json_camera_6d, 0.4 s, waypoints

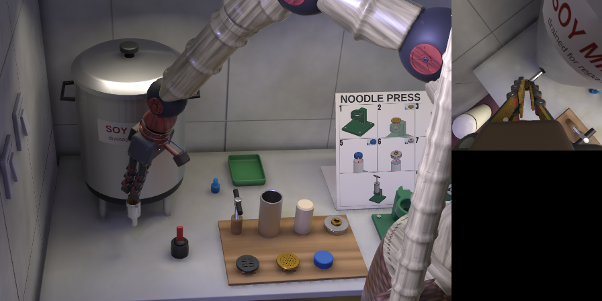R -205 81 1634, -32 67 67, 51 -48 72, 10. Camera 1199, 4 -82 -57
{"arm": {"position": [-0.205, 0.081, 1.634], "rotation": [-0.800, -0.569, 0.190, 0.509, -0.476, 0.717], "gripper": 0.010}}

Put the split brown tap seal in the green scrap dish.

{"arm": {"position": [-0.164, 0.041, 1.627], "rotation": [-0.776, -0.591, 0.222, 0.551, -0.462, 0.695], "gripper": 0.000}}
